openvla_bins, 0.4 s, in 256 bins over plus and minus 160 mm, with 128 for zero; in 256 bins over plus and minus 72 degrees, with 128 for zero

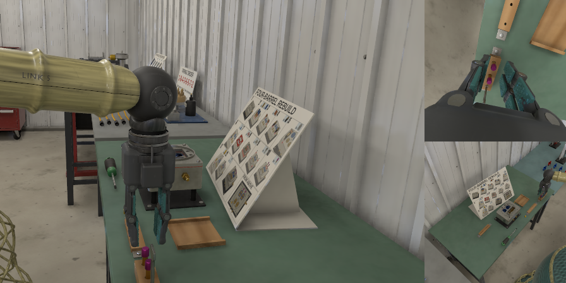R -112 149 692, -6 97 26, 95 -2 30, 31. Base. Camera 413, 6 -97 -26

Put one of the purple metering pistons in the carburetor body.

127 145 128 128 128 128 60 128 128 128
